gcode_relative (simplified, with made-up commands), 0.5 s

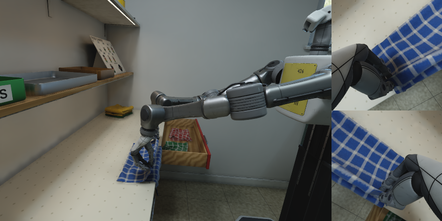R 757 -128 874, -46 0 -89, 89 1 -46, 0, tips 17 41 134, 25 55 136, 7 55 136, -12 51 132. L 758 164 875, -46 0 -89, -89 0 46, 0, tips 18 -44 133, 24 -59 135, 6 -60 134, -11 -56 131. Base. Camera 684 870 1313, 2 -96 -26, -100 -4 7

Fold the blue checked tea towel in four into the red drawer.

T1 G91 G1 X-22.2 Y-1.0 Z-20.5 A-0.4 B0.4 C-0.1 S0.0
T2 G91 G1 X-24.4 Y-0.5 Z-19.2 A0.1 B0.2 C0.0 S0.0
